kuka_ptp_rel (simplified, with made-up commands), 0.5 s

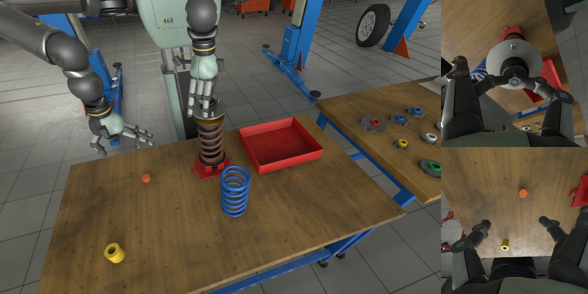R joints 105 59 -118 118 -73 -1 57, 442 -312 205, -1 -1 -100, -1 100 -1, 86, tips 0 -53 145, 23 103 129, 0 51 147, -23 103 129. L joints 117 11 -107 109 -71 21 150, 445 -2 333, 0 1 -100, -80 60 0, 18, tips 0 19 129, 23 -85 143, 0 -16 131, -23 -78 145. Torso joints 769. Base. Camera 990 -126 686, -67 20 -72, 30 95 -2

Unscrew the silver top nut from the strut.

R: PTP_REL {A1 -0.19, A2 -0.09, A3 -0.06, A4 -0.14, A5 0.16, A6 -0.12, A7 -0.06}
R: GRIP(87.6)
L: PTP_REL {A1 5.05, A2 -1.66, A3 -6.12, A4 0.90, A5 7.49, A6 2.81, A7 -60.59}
L: GRIP(31.2)
L: SET_thumb({thumb_x 0.0, thumb_y 5.1, thumb_z -0.2})
L: SET_index({index_x 0.0, index_y -11.2, index_z -7.9})
L: SET_middle({middle_x 0.0, middle_y -8.0, middle_z -0.6})
L: SET_ring({ring_x 0.0, ring_y -21.8, ring_z -13.5})
SET_torso({t1 1.4})
